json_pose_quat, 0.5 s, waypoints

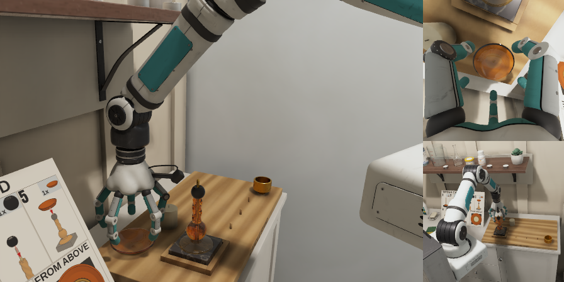R 621 289 86, 0 0 -100, 9 100 0, 110, tips 0 -63 146, 59 -19 146, 37 51 146, -37 51 147, -60 -20 146. Camera -20 587 502, 75 -59 -30, -61 -79 4
{"arm": {"position": [0.621, 0.289, 0.086], "rotation": [0.001, -0.043, -0.999, 0.000], "gripper": 0.110, "thumb": [0.000, -0.063, 0.146], "index": [0.059, -0.019, 0.146], "middle": [0.037, 0.051, 0.146], "ring": [-0.037, 0.051, 0.147], "little": [-0.060, -0.020, 0.146]}}

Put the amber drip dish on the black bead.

{"arm": {"position": [0.621, 0.289, 0.048], "rotation": [-0.002, -0.044, -0.999, -0.001], "gripper": 0.106, "thumb": [0.000, -0.061, 0.146], "index": [0.057, -0.018, 0.146], "middle": [0.036, 0.049, 0.146], "ring": [-0.036, 0.050, 0.147], "little": [-0.058, -0.019, 0.146]}}
